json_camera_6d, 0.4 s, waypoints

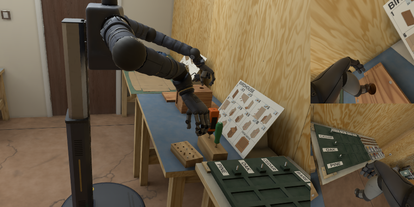R 153 95 1014, -12 94 32, 72 30 -62, 45, tips 15 17 124, 21 77 125, 5 77 125, -12 78 122, -27 80 109. L 339 -130 1765, -6 92 39, -97 4 -23, 40, tips 15 -20 124, 24 -74 125, 7 -75 126, -10 -40 66, -22 -39 59. Base. Camera 723, 6 -92 -39
{"right": {"position": [0.153, 0.095, 1.014], "rotation": [0.682, -0.159, 0.714, 0.722, 0.301, -0.623], "gripper": 0.045, "thumb": [0.015, 0.017, 0.124], "index": [0.021, 0.077, 0.125], "middle": [0.005, 0.077, 0.125], "ring": [-0.012, 0.078, 0.122], "little": [-0.027, 0.080, 0.109]}, "left": {"position": [0.339, -0.130, 1.765], "rotation": [0.231, 0.390, -0.891, -0.971, 0.040, -0.235], "gripper": 0.040, "thumb": [0.015, -0.020, 0.124], "index": [0.024, -0.074, 0.125], "middle": [0.007, -0.075, 0.126], "ring": [-0.010, -0.040, 0.066], "little": [-0.022, -0.039, 0.059]}, "base": [0.000, 0.000, 0.000]}

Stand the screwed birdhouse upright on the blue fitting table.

{"right": {"position": [0.153, 0.095, 1.014], "rotation": [0.682, -0.159, 0.714, 0.722, 0.301, -0.623], "gripper": 0.046, "thumb": [0.015, 0.017, 0.124], "index": [0.021, 0.077, 0.125], "middle": [0.005, 0.077, 0.125], "ring": [-0.012, 0.078, 0.122], "little": [-0.027, 0.080, 0.109]}, "left": {"position": [0.337, -0.098, 1.778], "rotation": [0.232, 0.390, -0.891, -0.971, 0.040, -0.235], "gripper": 0.040, "thumb": [0.015, -0.019, 0.124], "index": [0.024, -0.074, 0.125], "middle": [0.007, -0.075, 0.126], "ring": [-0.010, -0.041, 0.066], "little": [-0.022, -0.039, 0.059]}, "base": [0.000, 0.000, 0.000]}
